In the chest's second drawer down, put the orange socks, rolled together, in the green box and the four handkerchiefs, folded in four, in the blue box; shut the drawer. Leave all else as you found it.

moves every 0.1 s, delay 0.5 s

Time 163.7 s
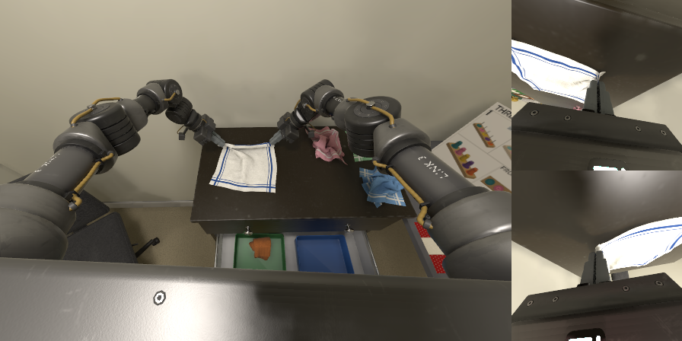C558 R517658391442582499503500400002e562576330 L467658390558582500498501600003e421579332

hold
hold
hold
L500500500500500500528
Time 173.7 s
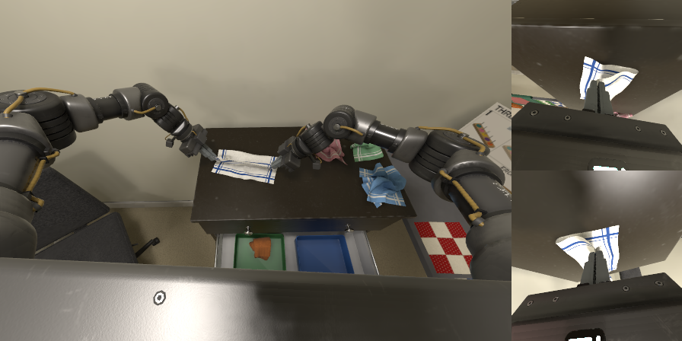C558 R517655358448585510480500402002e604586318 L461654366553584489520500598002e393568325

R500501499500500499500 L500502498503500500500
R500503498 L500504497506500500500
R499505496500501499500 L499506496508499499500
R498506495 L498506495510499498500e482504489
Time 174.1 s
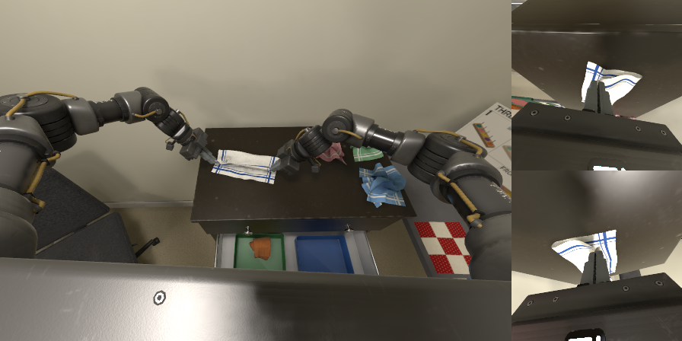C558 R517657357448585510480500402002e604587318 L460656365552585489521500598002e393569325

R498507494499500499500 L499508494512500498500
R499507495499500499500 L499508494513500498500
R499508495 L499508494513500498500
R499508495500500499500 L499508494513500498500
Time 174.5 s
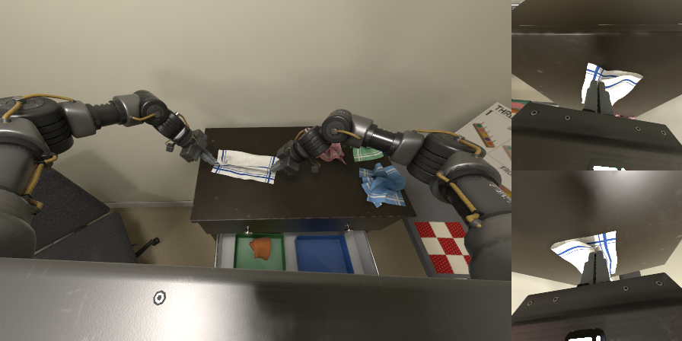C558 R517658356449585511480500402002e604588318 L460657364552585495521493598002e390570322

R498507494 L499507495513499499500
R498506495500500499500 L498507495512499499500
R499506496 L499506496510500498500
R500505497 L499505497507500498500
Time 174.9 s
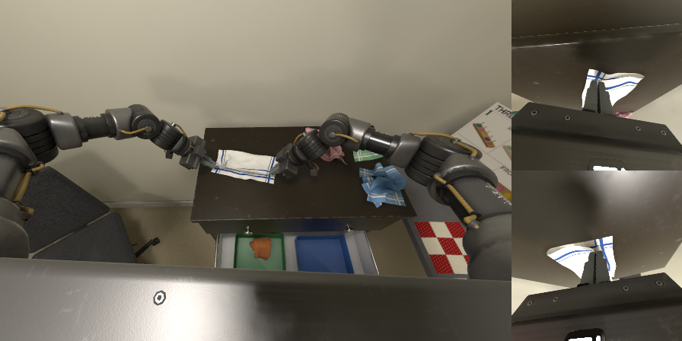C558 R516661354450586510479499402002e603589317 L460661361555583511520475595002e382573317

L500503498504500499500
hold
hold
hold
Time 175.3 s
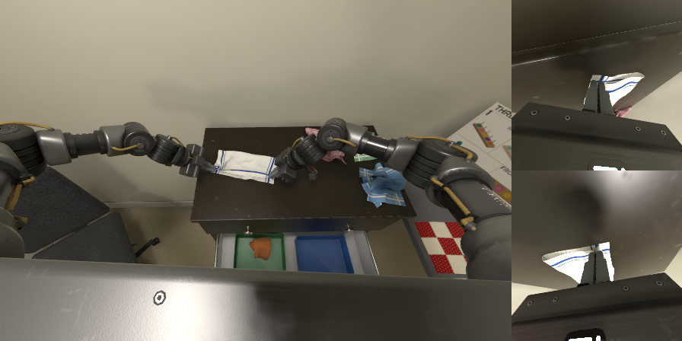C558 R516664352451587510480499402002e603591317 L460663360556579523519460590002e377577311

R500500500500500499520 L500500499500500500516
hold
hold
hold
hold
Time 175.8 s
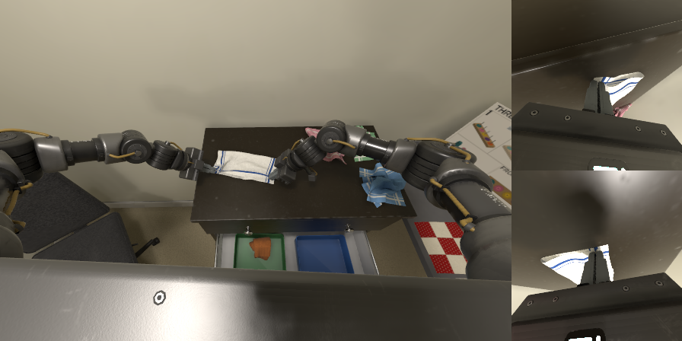C558 R516664352451587510480499402002e603591316 L459664359556579526518458589002e376578309

hold
hold
hold
R502495499 L497499498
